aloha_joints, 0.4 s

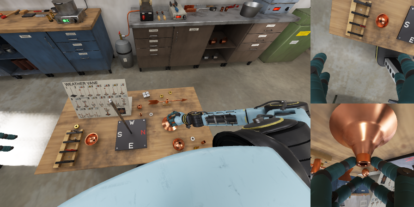R joints 15 70 -73 109 -8 -14 -29, 377 -230 91, 54 40 -74, -60 80 0, 20, tips 19 -16 131, 19 20 131, -19 8 128, -19 -7 129. L joints 119 100 -101 116 -87 108 -73, 341 452 437, 0 0 -100, 0 -100 0, 112, tips 19 66 131, 19 -66 131, -19 -66 131, -19 66 131. Torso joints 791. Base. Camera 118 -23 778, 51 -18 -84, -34 -94 0
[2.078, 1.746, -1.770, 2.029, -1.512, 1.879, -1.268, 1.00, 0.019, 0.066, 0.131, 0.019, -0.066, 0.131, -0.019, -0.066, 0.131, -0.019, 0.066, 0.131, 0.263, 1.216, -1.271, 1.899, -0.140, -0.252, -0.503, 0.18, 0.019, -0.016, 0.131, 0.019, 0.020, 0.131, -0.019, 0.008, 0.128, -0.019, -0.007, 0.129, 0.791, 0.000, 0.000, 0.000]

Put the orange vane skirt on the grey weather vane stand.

[2.078, 1.746, -1.770, 2.030, -1.512, 1.879, -1.268, 1.00, 0.019, 0.066, 0.131, 0.019, -0.066, 0.131, -0.019, -0.066, 0.131, -0.019, 0.066, 0.131, 0.640, 1.374, -1.501, 2.188, 0.351, -0.355, -0.902, 0.04, 0.019, -0.010, 0.130, 0.019, 0.010, 0.128, -0.019, 0.007, 0.128, -0.019, -0.006, 0.128, 0.791, 0.000, 0.000, 0.000]
